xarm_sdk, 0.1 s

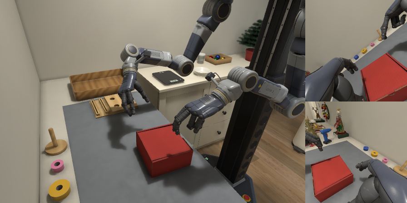R 546 -75 147, -27 47 -84, 84 54 3, 96, tips 15 -12 123, 24 106 124, 6 106 125, -10 40 66, -22 39 59. L 474 139 156, 30 -3 -95, -95 7 -30, 68, tips 15 -5 125, 23 -89 125, 6 -88 125, -10 -40 67, -21 -39 60. Base. Camera 812 503 545, -42 -75 -51, -88 48 3
right.set_servo_cartesian([545.6, -74.8, 147.0, 177.7, -33.0, 124.1])
right.set_gripper_position(850)
right.move_thumb(14.6, -12.1, 122.8)
right.move_index(24.0, 105.9, 124.3)
right.move_middle(6.5, 106.2, 125.4)
right.move_ring(-10.0, 39.8, 65.7)
right.move_little(-21.7, 39.1, 59.2)
left.set_servo_cartesian([474.2, 138.8, 155.5, -162.3, -0.3, -94.4])
left.set_gripper_position(603)
left.move_thumb(14.7, -5.2, 124.8)
left.move_index(23.4, -88.8, 125.1)
left.move_middle(6.2, -87.9, 124.9)
left.move_ring(-9.9, -40.0, 66.5)
left.move_little(-21.4, -39.0, 59.6)
base.move(0.0, 0.0, 0.0)

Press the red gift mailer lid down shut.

right.set_servo_cartesian([519.9, -97.2, 167.4, 177.9, -33.3, 124.2])
right.move_thumb(14.7, -12.2, 122.7)
right.move_index(23.8, 105.1, 124.9)
right.move_middle(6.4, 106.0, 125.3)
right.move_ring(-10.1, 39.9, 65.8)
right.move_little(-21.4, 39.0, 59.2)
left.set_servo_cartesian([480.1, 175.7, 168.0, -162.2, -0.1, -94.4])
left.set_gripper_position(598)
left.move_thumb(14.6, -5.3, 124.8)
left.move_index(23.4, -88.7, 125.1)
left.move_middle(6.6, -87.5, 124.7)
left.move_ring(-9.9, -40.0, 66.3)
left.move_little(-21.5, -39.0, 60.0)
base.move(0.1, -0.1, 0.0)
